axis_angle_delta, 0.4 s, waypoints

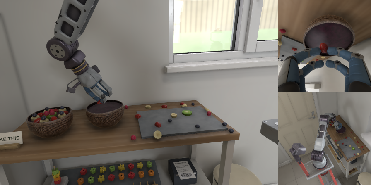R 653 -521 121, -39 -32 -86, 64 -77 -1, 14, tips 18 -16 131, 18 14 131, -18 10 129, -18 -10 129. Camera 559 118 329, -8 -95 -29, -99 10 -5

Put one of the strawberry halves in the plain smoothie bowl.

position: 1.8 0.7 -0.1; rotation: -0.04 -0.14 -0.99 0.5; gripper: 0.0; thumb: 0.0 0.3 -0.1; index: 0.0 -0.4 -0.2; middle: 0.0 0.0 0.0; ring: 0.0 0.0 0.0
